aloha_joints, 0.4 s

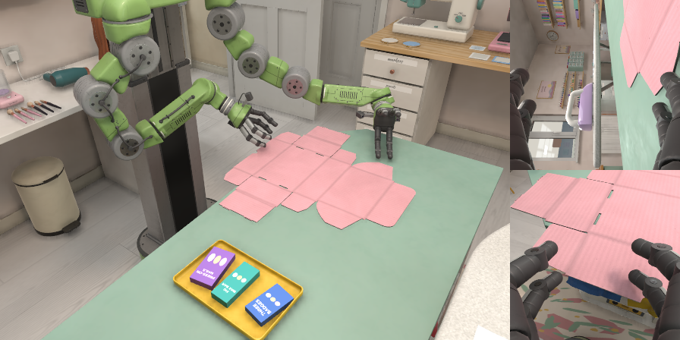R joints -72 -54 58 109 113 86 -68, 343 81 842, 78 32 -53, 39 -92 1, 73, tips 18 -45 147, 18 45 146, -18 45 147, -18 -45 147. L joints 25 34 19 35 122 -105 -59, 700 213 890, 47 -88 -2, -1 1 -100, 126, tips 18 74 147, 18 -74 147, -18 -74 146, -18 74 146. Torso joints 568. Base. Camera 1055 -881 1517, -52 64 -57, 79 61 -3
[0.441, 0.590, 0.339, 0.608, 2.136, -1.840, -1.022, 1.00, 0.018, 0.074, 0.147, 0.018, -0.074, 0.147, -0.018, -0.074, 0.146, -0.018, 0.074, 0.146, -1.254, -0.941, 1.013, 1.902, 1.964, 1.505, -1.194, 0.58, 0.018, -0.045, 0.147, 0.018, 0.045, 0.146, -0.018, 0.045, 0.147, -0.018, -0.045, 0.147, 0.568, 0.000, 0.000, 0.000]

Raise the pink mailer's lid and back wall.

[0.442, 0.587, 0.345, 0.613, 2.134, -1.841, -1.014, 1.00, 0.018, 0.074, 0.147, 0.018, -0.073, 0.146, -0.018, -0.074, 0.146, -0.018, 0.074, 0.146, -1.253, -0.928, 0.979, 1.890, 1.969, 1.463, -1.149, 0.58, 0.018, -0.045, 0.147, 0.018, 0.045, 0.146, -0.018, 0.045, 0.147, -0.018, -0.045, 0.147, 0.568, 0.000, 0.000, 0.000]
